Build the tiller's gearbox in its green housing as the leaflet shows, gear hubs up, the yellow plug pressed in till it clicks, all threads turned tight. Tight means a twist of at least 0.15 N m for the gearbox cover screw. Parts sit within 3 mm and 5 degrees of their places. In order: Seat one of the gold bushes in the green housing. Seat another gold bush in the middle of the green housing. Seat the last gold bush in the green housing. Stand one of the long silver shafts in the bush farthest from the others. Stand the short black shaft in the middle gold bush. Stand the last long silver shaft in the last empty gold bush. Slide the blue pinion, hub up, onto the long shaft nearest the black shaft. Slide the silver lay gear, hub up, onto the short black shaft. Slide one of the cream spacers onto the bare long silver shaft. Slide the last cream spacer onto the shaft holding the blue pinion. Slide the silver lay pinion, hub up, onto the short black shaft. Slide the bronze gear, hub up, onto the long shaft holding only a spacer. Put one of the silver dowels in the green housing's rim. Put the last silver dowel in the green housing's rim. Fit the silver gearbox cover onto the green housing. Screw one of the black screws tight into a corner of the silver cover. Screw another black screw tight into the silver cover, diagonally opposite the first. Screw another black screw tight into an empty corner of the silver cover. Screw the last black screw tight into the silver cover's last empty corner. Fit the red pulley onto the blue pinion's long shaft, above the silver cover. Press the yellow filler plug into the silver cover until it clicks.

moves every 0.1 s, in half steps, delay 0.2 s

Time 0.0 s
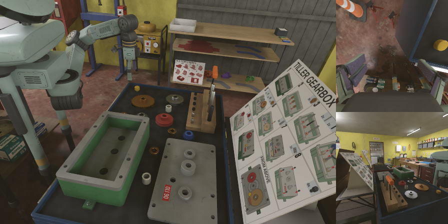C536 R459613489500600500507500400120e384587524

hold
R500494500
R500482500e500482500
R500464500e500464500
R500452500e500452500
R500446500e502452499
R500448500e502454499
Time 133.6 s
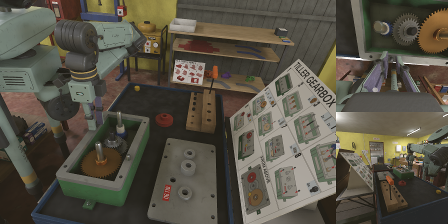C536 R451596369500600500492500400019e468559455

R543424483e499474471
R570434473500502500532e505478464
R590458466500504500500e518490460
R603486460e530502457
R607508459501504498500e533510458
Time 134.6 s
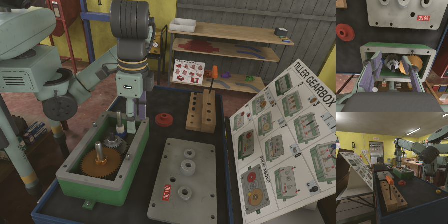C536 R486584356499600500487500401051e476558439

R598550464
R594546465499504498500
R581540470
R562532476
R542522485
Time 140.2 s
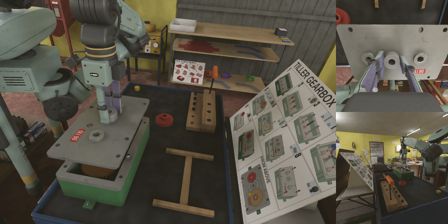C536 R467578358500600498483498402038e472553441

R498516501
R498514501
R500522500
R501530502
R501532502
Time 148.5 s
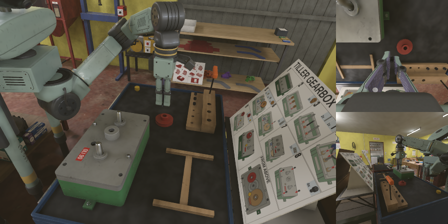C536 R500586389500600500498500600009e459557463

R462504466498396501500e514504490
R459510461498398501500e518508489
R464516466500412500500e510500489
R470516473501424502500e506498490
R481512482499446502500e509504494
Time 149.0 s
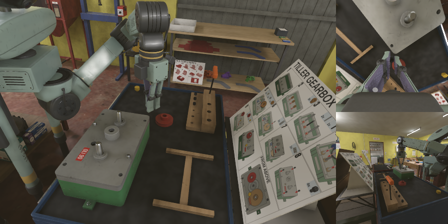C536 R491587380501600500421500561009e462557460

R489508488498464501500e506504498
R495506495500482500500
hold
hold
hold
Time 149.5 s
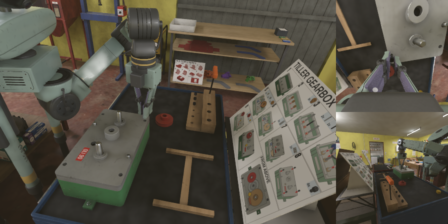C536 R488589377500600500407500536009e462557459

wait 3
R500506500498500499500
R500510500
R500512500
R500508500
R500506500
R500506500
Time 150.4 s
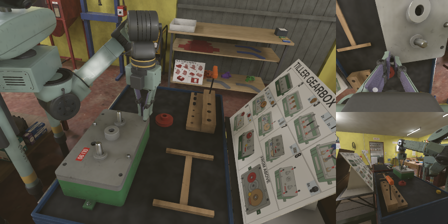C536 R488591377501600499407501536009e462557460

hold
hold
hold
R500504500
R500510500
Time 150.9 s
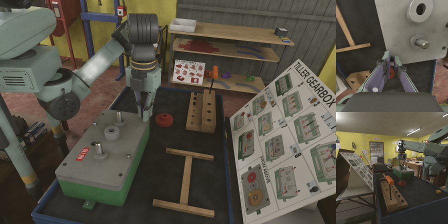C536 R488592377501600499407501536009e462558460

R500510500
R500508500500508500500
R500504500499550498500
R502504499499594498500e548558494
R502504499500620500500
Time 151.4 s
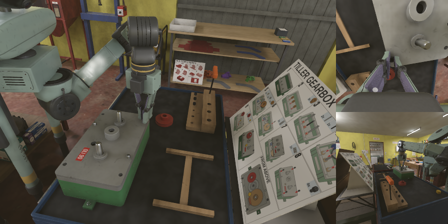C536 R488593377501600499409501540009e463559461

R502504499500626500500e537546490
R502504499500626500500e512516497
R502504499500626500500e500502500
R502504499500624500500e500500500
R501504498500626500500e500500500
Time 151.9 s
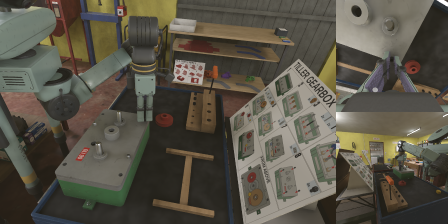C536 R488593378500600499491501600009e472569459

R501504498500626500500e501500498
R499502498500624500500e503502497
R499502498500628500500e503502497
R499502498500624500500e503502497
R499502498500626500500e501500498
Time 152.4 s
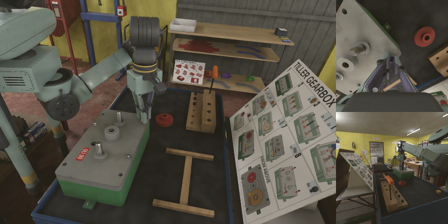C536 R488594377499600500585501553009e472569458

R499502498501624502500e499496498
R499502498501624502500e498494499
R499502498500624500500e499496498
R500502500500624500500e500500500
R500502500500626500500e502502499
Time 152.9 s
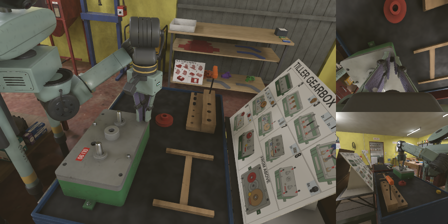C536 R488594377499600501584501446009e472569458

R500502500500622500500e502502499
R500502500500622500500e502502499
R500502500500626500500e499500502
R500504500500624500500e497498503
R500504500500624500500e502506501
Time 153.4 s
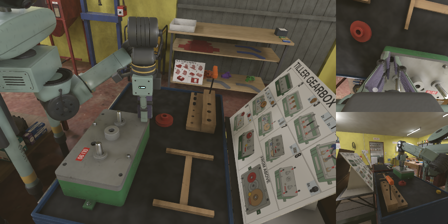C536 R488593377500600501488501401009e472569458

R500504500502616499510e508514500
R500504500500574500500
R500504500500530500500
hold
hold
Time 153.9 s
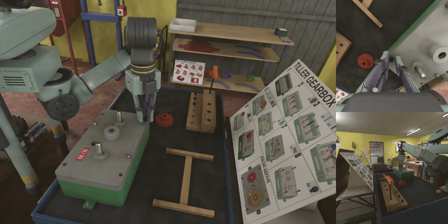C536 R488594377501600500416501446019e473571458

hold
hold
R502500499500450500500e475468509
R502500499500400500500
R501498502500376500500
R500500500500376500500e460452506
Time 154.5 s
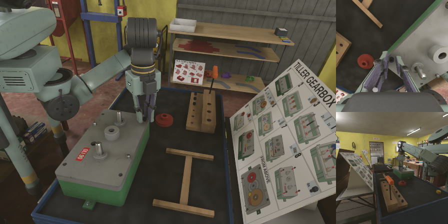C536 R488594377501600501429501429019e469565459

R500500500500376500500e482478503
R500500500500378500500e496496501
R501500502500376500500e499500502
R502500501500374500500e497498503
R502500499499376498500e504506501
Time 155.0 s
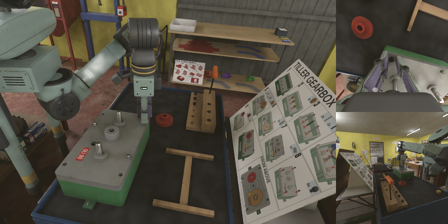C536 R488594377500600501521501402019e464559459

R500500500499374498500e504508501
R500500500500376500500e501502502
R500500500500374500500e497498503
R500500500500376500500e497498503
R500500500500376500500e497502505
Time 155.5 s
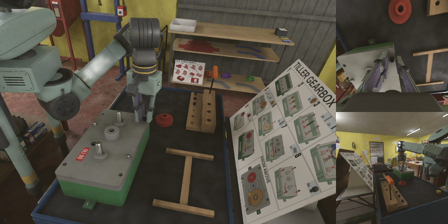C536 R488594377499600501597501477019e464559460

R500500500500374500500e497502505
R500500500500376500500e497502505
R498500501500376500500e495498503
R498500501500378500500e501504504
R500500500500374500500e503506503
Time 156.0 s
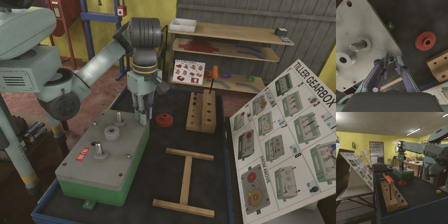C536 R488594377499600499563501578019e463559460

R500500500500376500500e500500500
R500500500500376500500e494494502
R500500500500378500500e494494502
R500500500500376500500e498496499
R500500500500382500481e491490498
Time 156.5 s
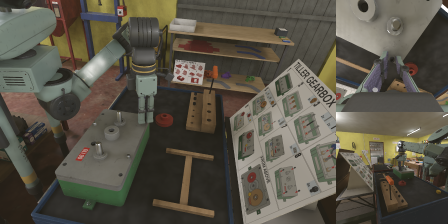C536 R488594377500600499458501591019e463559461

R500500500500426500500e494492500
R500500500500470500500
hold
R502500499500500500500
hold
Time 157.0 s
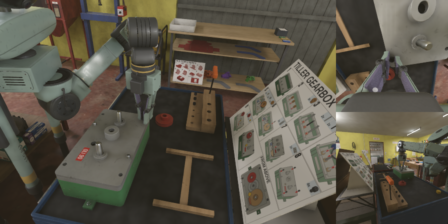C536 R488594377501600499407501536011e462558461

R500500500500510500500
R500500500500550500500
R500500500500594500500
R500500500500620500500e559572489
R502500499500622500500e541552491
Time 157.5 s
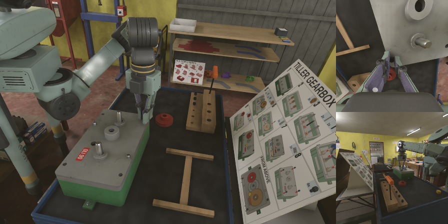C536 R488594377501600499417501556010e466563460

R502500499498622501500e515520496
R502500499498624501500e502502499
R502500499500622500500e500500500
R500500500500624500500e501502498
R500500500500626500500e503502497
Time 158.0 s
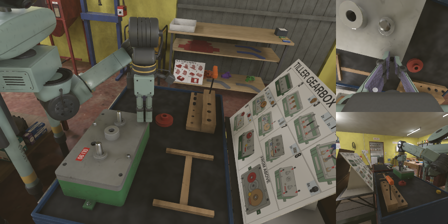C536 R488594378499600499513501599010e471569459

R500500500500626500500e503500497
R499500498500626500500e501498498
R499500498500626500500e499496498
R499500498500624500500e498494499
R499500498500622500500e499496498
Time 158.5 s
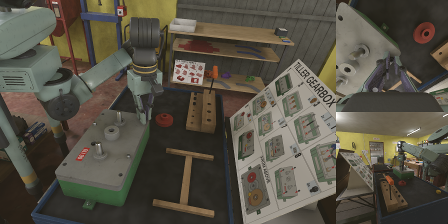C536 R488594377499600500591501541010e472569458

R500500500500624500500e499498498
R500498500500626500500e501500498
R500498500500626500500e501500498
R500498500500624500500e501500498
R500498500500624500500e500498500
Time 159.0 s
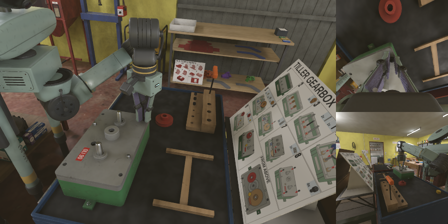C536 R488594377500600501577501436010e472569458

R500498500500622500500e498496501
R500498500500622500500e496496501
R500498500500622500500e496496501
R500498500500626500500e508512498
R500498500500614500500e508510498
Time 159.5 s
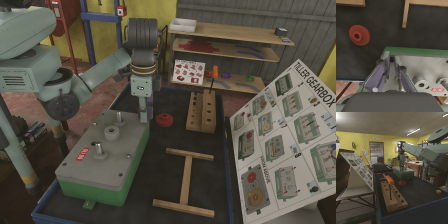C536 R488594377500600501478501402010e472569458

R500498500500574500500e500500500
hold
hold
hold
R500498500499500498510
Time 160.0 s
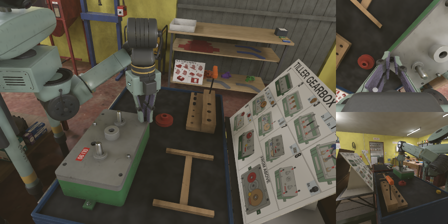C536 R488594377501600500415501447010e472570458

R500498500499500498509
R500498500500500500500
hold
R500502500500474500500
R500502500500426500500
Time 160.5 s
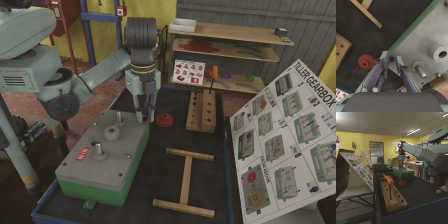C536 R488594377501600500415501447019e472570458

R500500500500390500500e449436509
R500498500500378500500e458446505
R500498500500374500500e478472502
R502500499498378501500e494494502
R502500501500378500500e496498501
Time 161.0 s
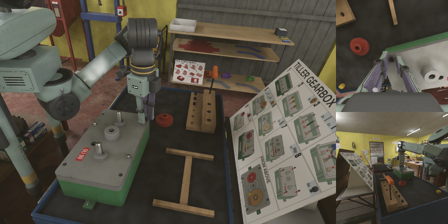C536 R488594377501600501467502406019e465560459

R501500502500376500500e504504499
R500500500500374500500e504506501
R500500500500378500500e501502502
R500500500500376500500e499500502
R500500500500376500500e499502502
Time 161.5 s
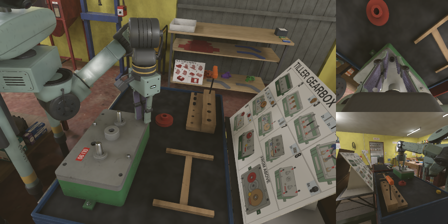C536 R488594377499600501578501437019e464559459

R500500500500374500500e499502502
R501500502500376500500e499502502
R500498500500378500500e499500502
R500500500500378500500e497498503
R500500500500374500500e494494502
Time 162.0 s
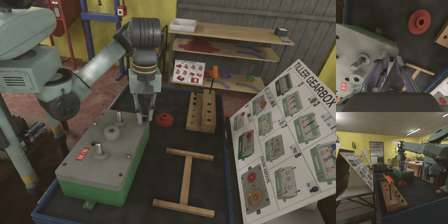C536 R488594377499600500591501542019e464560460

R500500500500378500500e501502502
R500500500500374500500e502504501
R500500500500374500500e501502502
R500500500500378500500e496498501
R498500501500376500500e496498501
